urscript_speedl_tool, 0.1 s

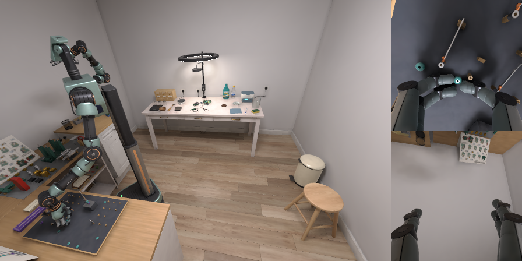R -1127 138 1375, -91 39 -14, 12 -5 -99, 126, tips 0 -75 146, 12 74 147, -12 74 147. L -876 954 525, 0 100 0, -24 0 97, 6, tips 0 13 129, 12 -12 130, -12 -7 130. Base. Camera 1785, -4 54 84, 100 7 0

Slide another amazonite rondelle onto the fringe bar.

speedl(in_tool([-0.001, 0.003, 0.002, 0.00, 0.00, 0.00]), a=5) # right
rq_move(0) # right
set_thumb([0.000, 0.000, 0.000]) # right
set_index([0.000, 0.000, 0.000]) # right
set_middle([0.000, 0.000, 0.000]) # right
speedl(in_tool([0.000, 0.000, 0.000, 0.00, 0.00, 0.00]), a=5) # left
rq_move(253) # left
set_thumb([0.000, -0.017, -0.001]) # left
set_index([0.000, 0.011, 0.000]) # left
set_middle([0.000, 0.000, 0.000]) # left
set_base([0.000, 0.000, 0.00])
